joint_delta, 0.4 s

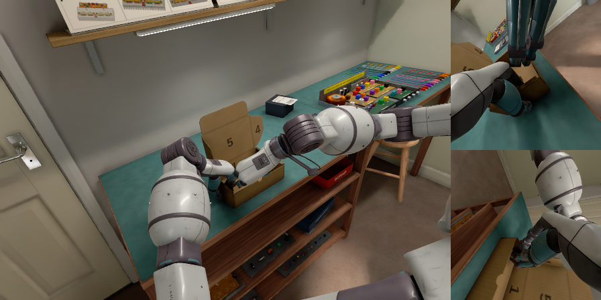R joints 83 23 -71 118 28 -64 -14, 654 171 910, 67 -1 -74, 4 100 2, 0, tips 20 48 152, 31 63 154, 6 63 154. L joints 67 41 -34 95 82 -82 -59, 721 206 824, 10 1 -99, -2 100 1, 7, tips 21 -44 152, 29 -71 154, 6 -71 154. Torso joints 423. Base. Camera 159 499 1431, 72 -42 -56, -57 -82 -11

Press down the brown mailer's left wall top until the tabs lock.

R496461489460467506499501t501501500i499499499m500499500 L499500500499500501499497t500498500i500501500m500502500
